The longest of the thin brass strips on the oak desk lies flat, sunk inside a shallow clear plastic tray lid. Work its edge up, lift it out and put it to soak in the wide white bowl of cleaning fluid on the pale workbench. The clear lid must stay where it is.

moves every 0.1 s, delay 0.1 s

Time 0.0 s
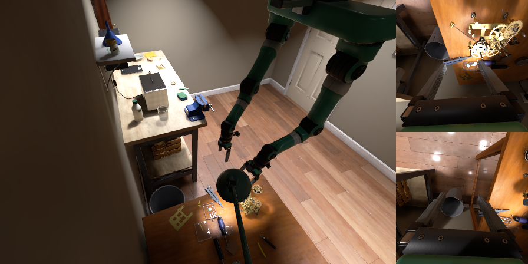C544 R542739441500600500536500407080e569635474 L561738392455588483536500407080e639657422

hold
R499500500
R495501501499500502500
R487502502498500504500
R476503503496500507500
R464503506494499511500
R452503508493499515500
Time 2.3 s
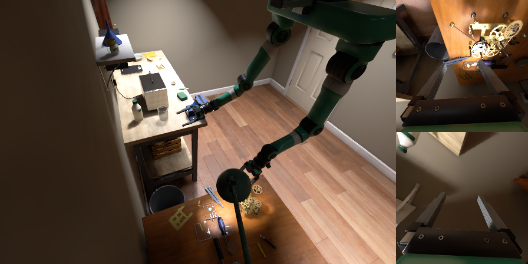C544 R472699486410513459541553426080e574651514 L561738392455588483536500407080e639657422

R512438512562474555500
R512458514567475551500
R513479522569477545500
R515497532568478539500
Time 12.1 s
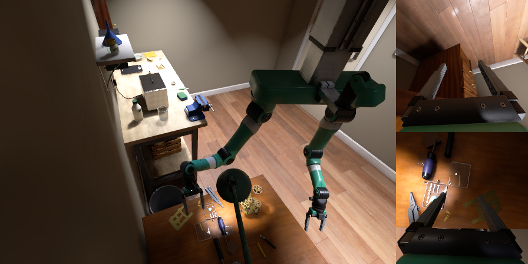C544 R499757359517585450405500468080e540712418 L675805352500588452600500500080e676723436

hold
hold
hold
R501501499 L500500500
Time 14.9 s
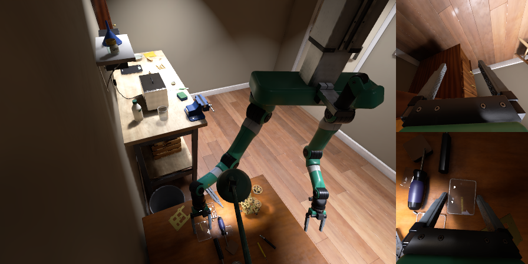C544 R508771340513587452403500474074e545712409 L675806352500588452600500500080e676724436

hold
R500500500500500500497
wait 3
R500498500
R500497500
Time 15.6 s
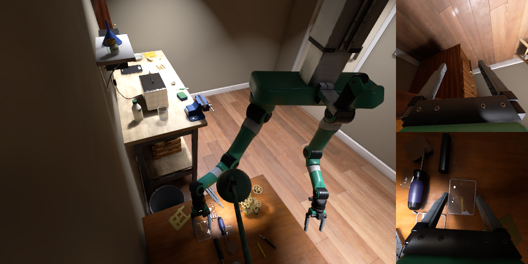C544 R508771340513587452403500474070e545712409 L675806352500588452600500500080e676724436

R502497496
R503498492
R505499488
R505500487
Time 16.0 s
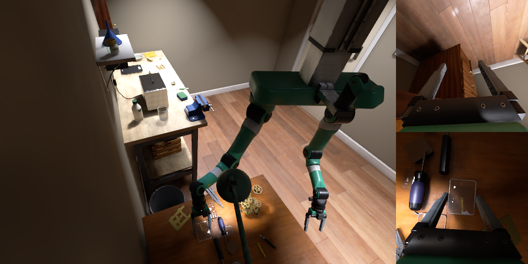C544 R509771339513587452403500474070e545712409 L675806352500588452600500500080e676724436

R504501491
R502502495500500500510
hold
hold
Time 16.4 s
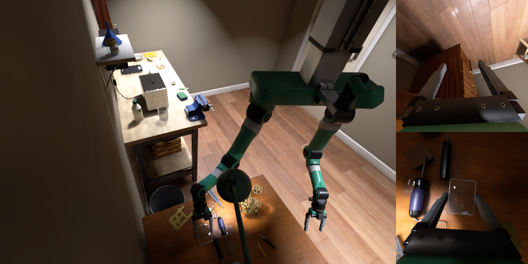C544 R510771336513587452403500474074e545711407 L675806352500588452600500500080e676724436

hold
hold
R500495500
R500490501
R500489501
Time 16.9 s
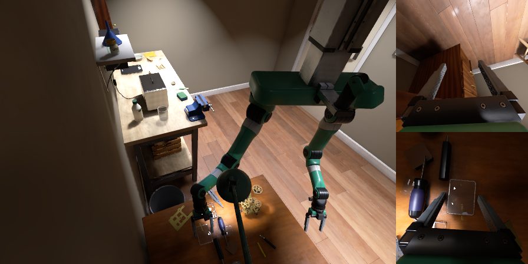C544 R510770336513587452403500474080e545711407 L675806352500588452600500500080e676724436

hold
hold
hold
hold
R498500505497500499460
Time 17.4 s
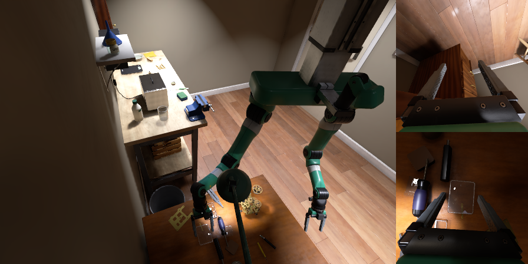C544 R510768336513587452403500474080e545711407 L675806352500588452600500500080e676724436

R496500510495500499460
R494501516492500498460
R493501518491500498460
R493500518491500498460
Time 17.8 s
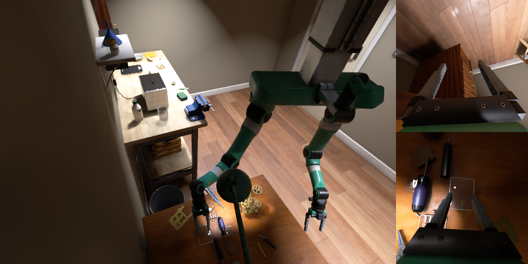C544 R509768339514584447403500474041e546712410 L675806352500588452600500500080e676724436

R493500518491500498466
R494500518491500498500
R494501517492500497500
R496505512494500498500
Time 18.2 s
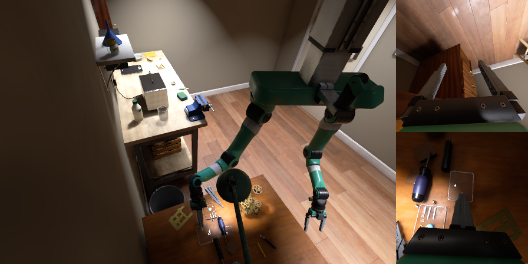C544 R507768345516578439403500474000e546715416 L675806352500588452600500500080e676724436

R498509506
R500510501
R500509500
R499505501
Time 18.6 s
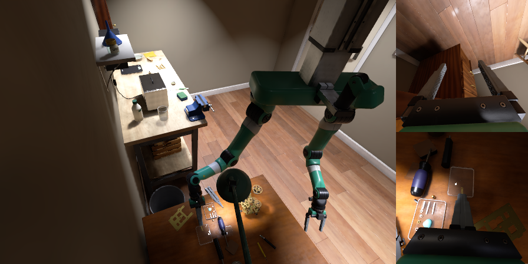C544 R506770347517575436403500474000e546715418 L676806352500588452600500500080e676724436

R498504504
R497503510
R496503515
R495503519
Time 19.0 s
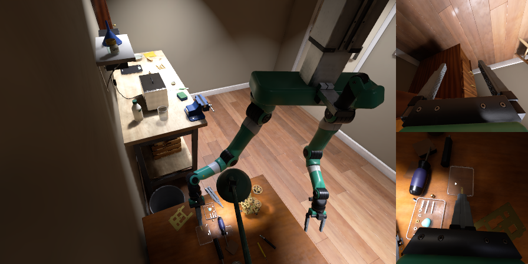C544 R505771348517574435403500474000e545715418 L675806352500588452600500500080e676724436

R495503520
R494503520
R494503521
R494503521
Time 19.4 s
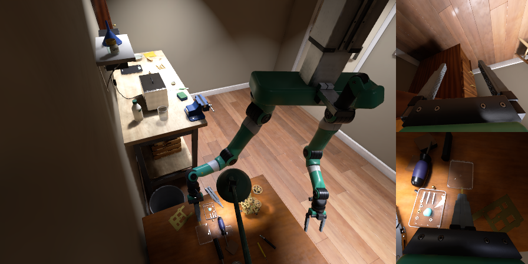C544 R503771353517574435403500474000e545716421 L675806352500588452600500500080e676724436

R495503521
R495503521
R495503520
R496503517
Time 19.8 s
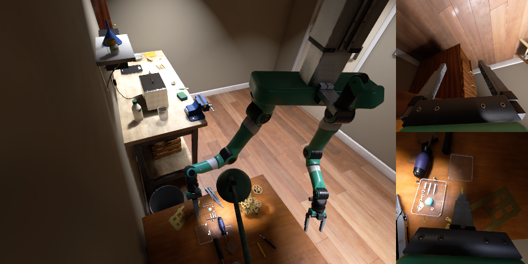C544 R501771359517574435403500474000e545716423 L675806352500588452600500500080e676724436

R497503513
R499500508
R500497505502500500500
R501494502507500501500
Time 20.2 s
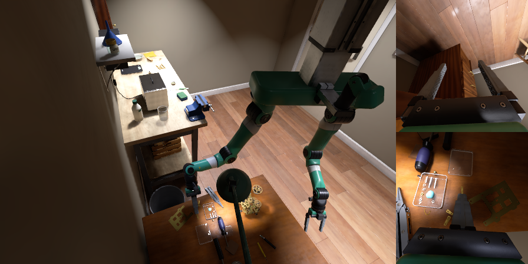C544 R500771363517574435403500474000e545716425 L675806352500588452600500500080e676724436

R500491500512500503500
R500492499511500503500
hold
R500498500503500501500
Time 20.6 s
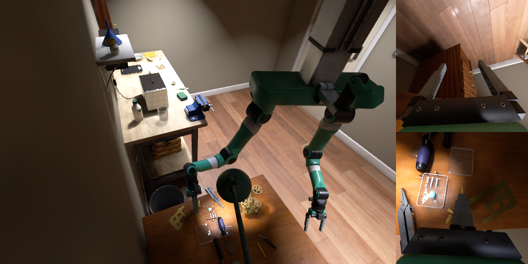C544 R500768363515581443403500474000e545716423 L675806352500588452600500500080e676724436

hold
hold
hold
R507500482501500500500
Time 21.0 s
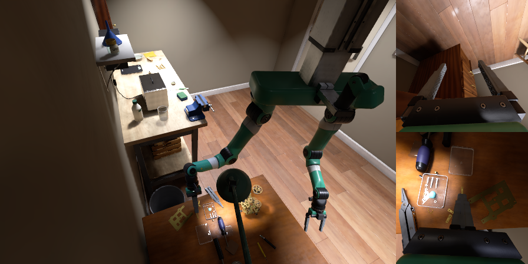C544 R500768363515582445403500474000e545716423 L675806352500588452600500500080e676724436

R513500465502500500500
R519500448
R521500444503501501500
R518501453
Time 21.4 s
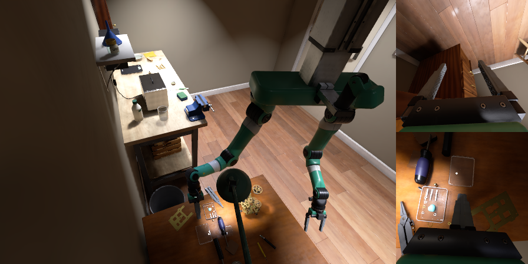C544 R504768353515583446403500474000e546715419 L676806352500588452600500500080e676724436

R514503466503500501500
R508505480
R503507491
R500505498
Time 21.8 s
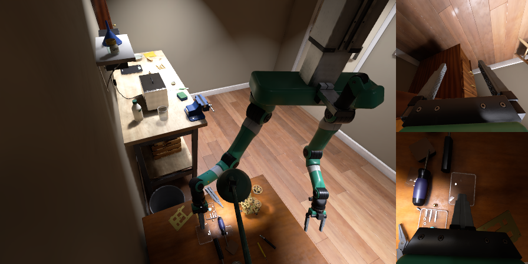C544 R509769342514585449403500474000e546713412 L675806352500588452600500500080e676724436

R499503502
R499503505
R498503509
R498503511
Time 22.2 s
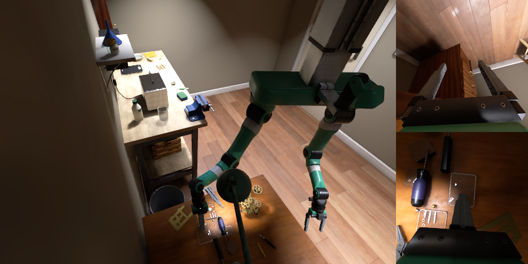C544 R508770342514585448403500474000e546713412 L675806352500588452600500500080e676724436

R497503513
R498503511
R499502509
R500499506
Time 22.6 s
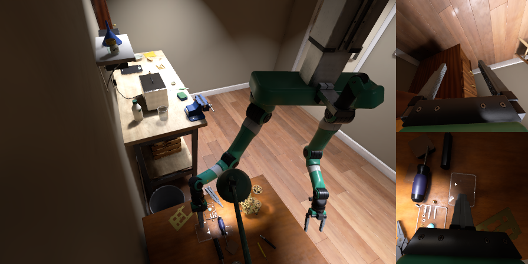C544 R507769345514584448403500474000e546714413 L675806352500588452600500500080e676724436

R499496507
R494496517501498500500
R487498527500496500500
R488503526
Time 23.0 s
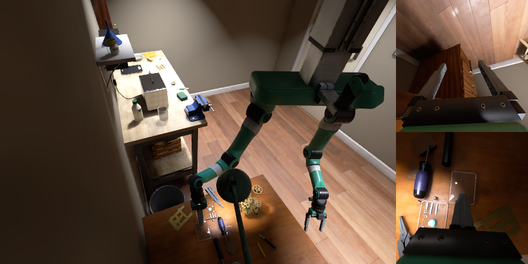C544 R507769348514585449404500473000e546714414 L676806352500588452600500499080e676724436

R492507518
R498509507
R499508502
R498506505501497501500
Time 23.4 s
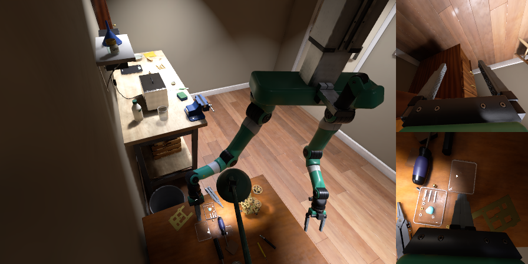C544 R504771353516585449404500471000e545714417 L675806352500588452600500500080e676724436

R496503510501495501500
R492502520503495501500
R489502531505497502500
R487502537507498502500
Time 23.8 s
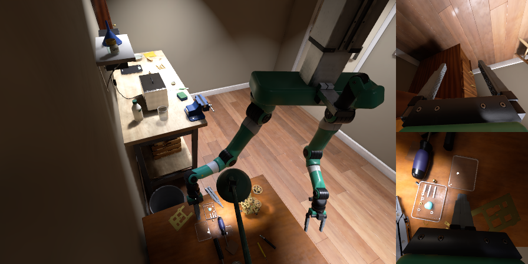C544 R503771356517585451406500467000e543714417 L675806352500588452600500500080e676724436

R486502540508499503500
R486502539508500503500
R486502539507500502500
R489502532
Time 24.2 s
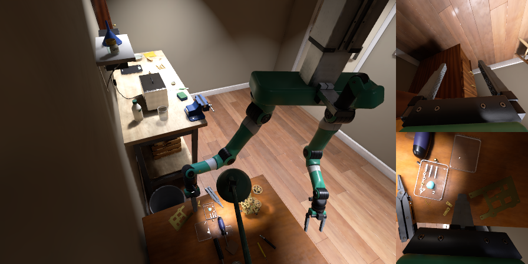C544 R498771368515589457406500466000e543714420 L675806352500588452600500499080e676724436

R492501523503500501500
R496498513
R497495508501500501524
R495493511
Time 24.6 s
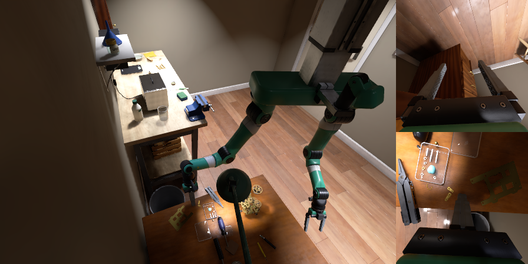C544 R496771376514590460406500466000e542714423 L675806352500588452600500500080e676724436

R491494519501499500500
R487496527
R487498529500498500500
R490499522
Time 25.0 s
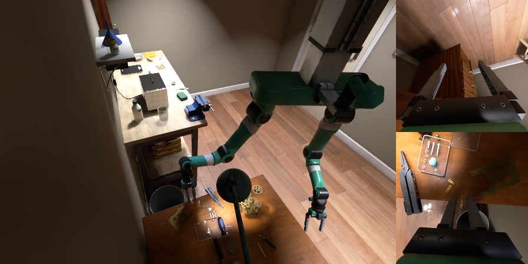C544 R493770382514591461406500465024e541714424 L675806352500588452600500499080e676724436

hold
hold
hold
hold
hold
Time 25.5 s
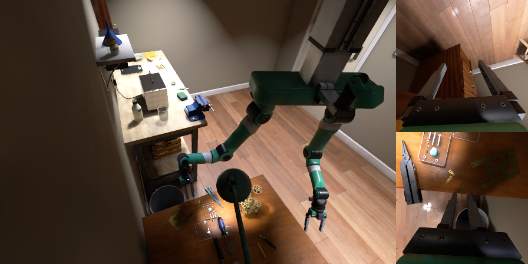C544 R491769386515591460407500464024e539713426 L675806352500588452600500500080e676724436

R500504500500501500500
R501509500
R501513500
R501514500
hold
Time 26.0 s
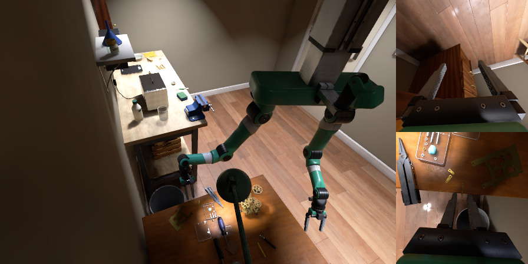C544 R491772386515591460406500465024e539714426 L675806352500588452600500500080e676724436

R500505500
hold
R500501500500500500476
hold
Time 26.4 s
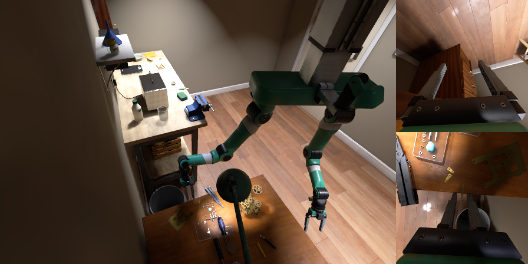C544 R491774386515591460406500465024e539714426 L675806352500588452600500500080e676724436

hold
hold
hold
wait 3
R500494501
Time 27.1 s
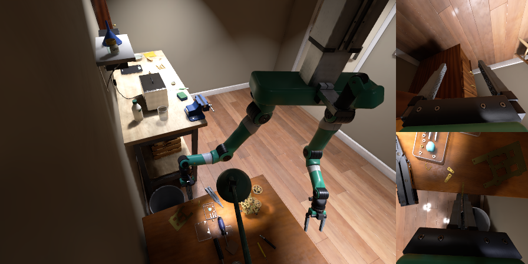C544 R491774386515591460406500465003e539714426 L675806352500588452600500500080e676724436

R499488502501501500500
R494485503501503500500
R487483504501505500500
R472477508500510500500
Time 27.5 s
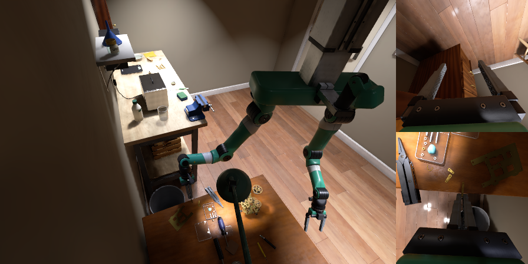C544 R491771386514591461406500466003e539714426 L676806352500588452600500500080e676724436

R460469513500515500500
R451462518501519500500
R448458522501521500500
R449456524501521500500
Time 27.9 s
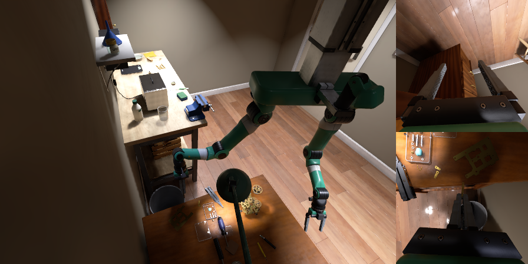C544 R479761390508591459402500481003e533710427 L675806352500588452600500499080e676724436

R452455526501521500500
R454453528500521501500
R456452530500522501500
R458451532500522501500
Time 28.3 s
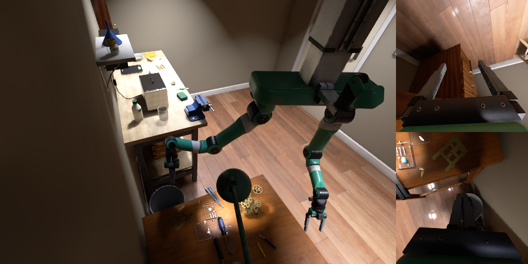C544 R463747398498591459400500504003e523702430 L675806352500588452600500499080e676724436

R460450534500522500500
R463449536500521500500
R465449537499521500500
R468448539499522501500
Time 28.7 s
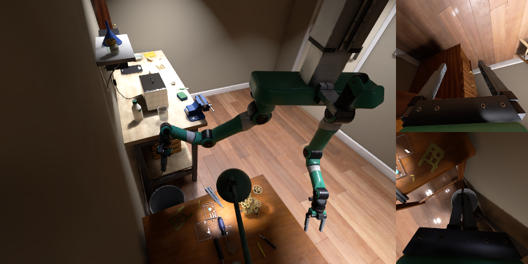C544 R451731409488591460404500528003e515693434 L675806352500588452600500499080e676724436

R471447540499522501500
R474446541499522501500
R477448540499521501500
R482457534499517500500
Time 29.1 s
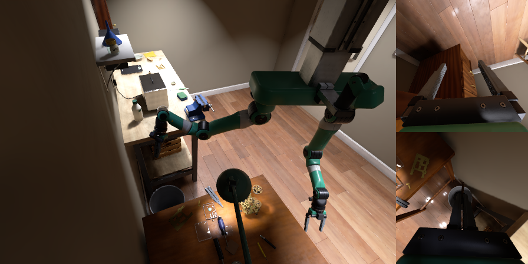C544 R442714422478590463413500550003e509684440 L675806352500588452600500499080e676724436

R488469524499512500500
R494482514499507500500
hold
hold
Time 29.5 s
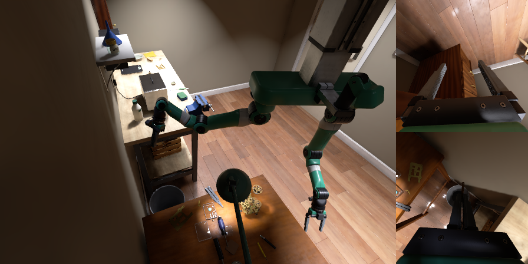C544 R438704429474590465421500561003e506676445 L675806352500588452600500500080e676724436

hold
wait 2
B496501500
B490503500
B481506499
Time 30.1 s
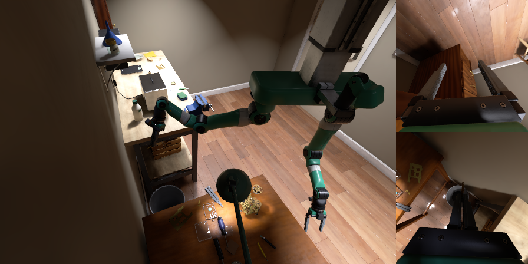C544 R438704430473590465421500562003e506676445 L675806352500588452600500500080e676724436

B473509499
B465511499
R500500501 B459513499
B452515499
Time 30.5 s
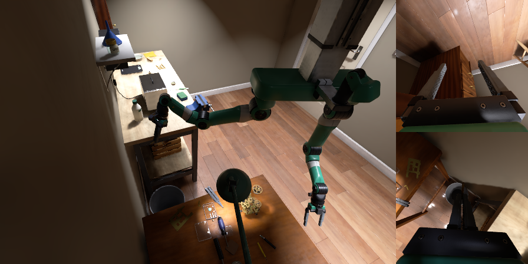C544 R441704440473590465421500562003e509676455 L678806361500588452600500499080e679724446

B446517499
B440518499
B436520498
B432521498
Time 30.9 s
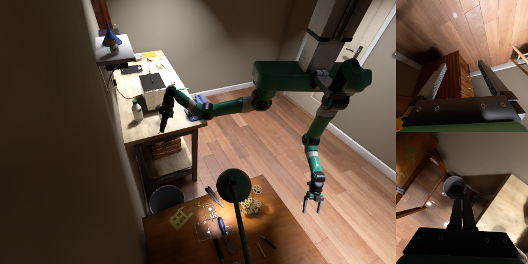C544 R447704461473590466421500562003e516676476 L685806382500588452600500499080e686724466

B429523498
B427523498
B426524498
B425523498
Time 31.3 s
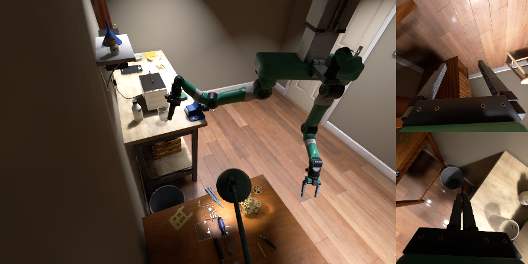C544 R456704490473590466422500562003e525676505 L693806410499588452600500498080e695724493

B426523498
B427523498
B429523498
B432521498
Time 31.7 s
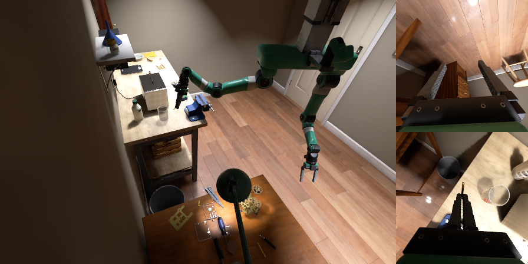C544 R466704520473590466422500563003e535676535 L702806439499588452600500498080e704724522

B436520499
B441518499
B446517499
B452515498
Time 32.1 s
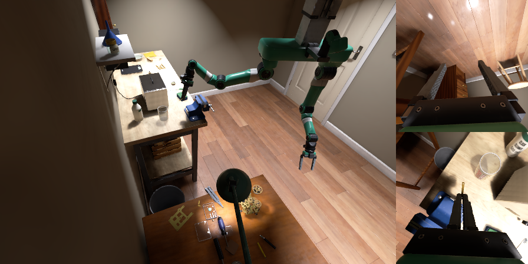C544 R475704547472590466422500563003e543676561 L711806464499588452600500498080e713724548

B459513499
B466511499
B473509499
B481506499
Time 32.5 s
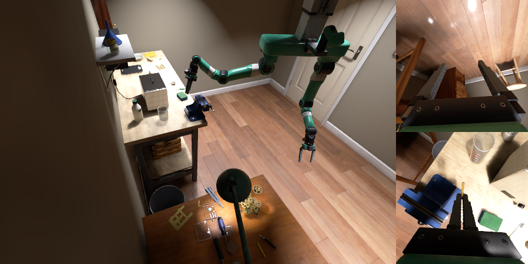C544 R480704565472590466423500563003e549676578 L717806481499588452600500497080e719724565

B489503500
hold
B497498500
B494495500
